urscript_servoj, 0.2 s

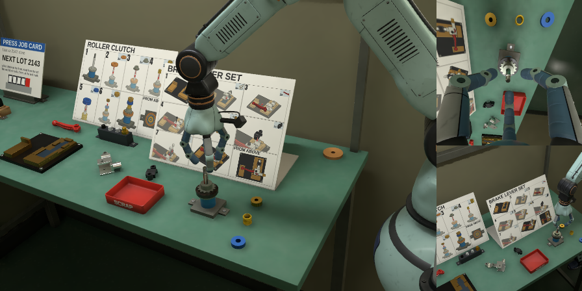R joints -16 27 99 -2 49 -61, 484 137 150, -1 0 -100, 21 98 0, 46, tips 0 -32 147, 27 15 146, -27 16 146. Torso joints 306. Base. Camera -124 800 714, 56 -65 -50, -78 -62 -7
servoj([-0.2745, 0.4723, 1.7249, -0.0344, 0.8582, -1.0594])
rq_move(172)
set_thumb([0.000, -0.032, 0.147])
set_index([0.027, 0.015, 0.146])
set_middle([-0.027, 0.016, 0.146])
set_torso([0.306])
set_base([0.000, 0.000, 0.0000])

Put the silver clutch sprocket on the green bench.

servoj([-0.2697, 0.5423, 1.7124, -0.0350, 0.7887, -1.0536])
set_base([0.000, 0.000, 0.0003])
